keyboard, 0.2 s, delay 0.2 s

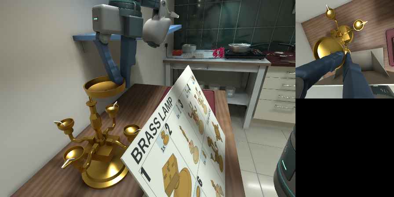R -66 129 347, -14 99 -9, 78 17 61, 5. Base. Camera 412, -2 45 89, 100 5 0

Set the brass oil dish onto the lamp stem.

> a2 s1 x5
